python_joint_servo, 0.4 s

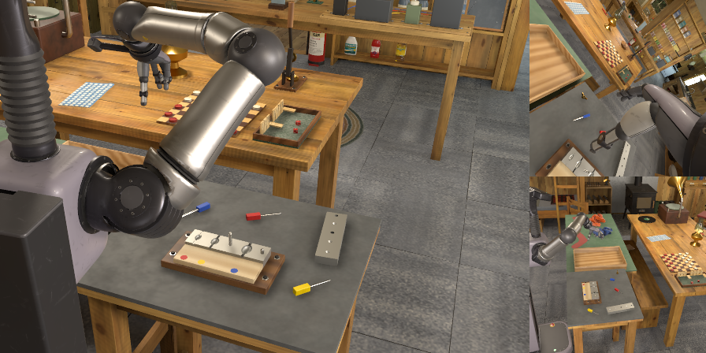R joints 140 32 71 110 97 75 -105, 458 -6 362, 0 0 -100, 100 0 0, 81, tips 13 -11 103, 20 89 104, 5 90 105, -8 33 58. Torso joints 816. Base. Camera -605 -501 816, 85 20 -49, 24 -97 3
arm.servo_j([2.450, 0.561, 1.236, 1.923, 1.690, 1.309, -1.828])
arm.gripper.move(0.081)
arm.move_thumb(0.013, -0.011, 0.103)
arm.move_index(0.020, 0.089, 0.104)
arm.move_middle(0.005, 0.090, 0.105)
arm.move_ring(-0.008, 0.033, 0.058)
torso.move(0.816)
base.move(0.000, 0.000, 0.000)

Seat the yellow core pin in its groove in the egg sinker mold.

arm.servo_j([2.493, 0.618, 1.134, 2.068, 1.635, 1.392, -1.526])
arm.gripper.move(0.054)
arm.move_thumb(0.013, 0.008, 0.104)
arm.move_index(0.020, 0.069, 0.106)
arm.move_middle(0.005, 0.071, 0.105)
arm.move_ring(-0.008, 0.033, 0.056)
